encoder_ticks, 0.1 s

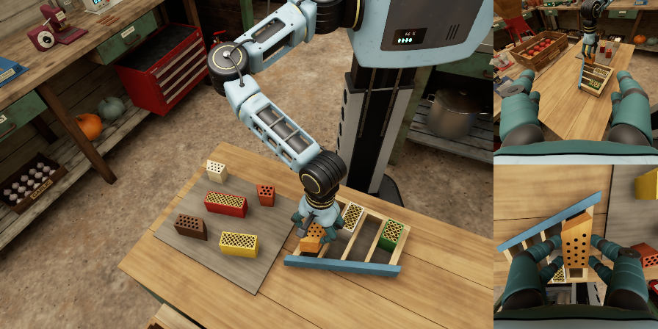R joints 77 59 -96 100 -100 74 -15, 465 -279 129, 0 0 -100, -54 -84 0, 35, tips 19 -25 130, 19 26 131, -19 26 131, -19 -25 131. L joints 34 37 -16 92 107 -82 24, 516 132 341, 8 -93 -36, -99 -4 -12, 112, tips 19 66 131, 19 -66 131, -19 -66 131, -19 66 131. Torso joints 771. Base. Camera 830 -352 824, -64 -11 -76, -3 99 -13
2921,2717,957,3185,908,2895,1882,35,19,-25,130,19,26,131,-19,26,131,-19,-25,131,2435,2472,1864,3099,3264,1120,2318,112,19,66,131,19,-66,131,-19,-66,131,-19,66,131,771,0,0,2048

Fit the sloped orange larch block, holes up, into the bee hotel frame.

2900,2706,951,3163,906,2871,1866,20,19,-16,128,19,10,127,-19,10,126,-19,-10,127,2435,2472,1864,3099,3265,1120,2318,112,19,66,131,19,-66,131,-19,-66,131,-19,66,131,771,0,0,2048
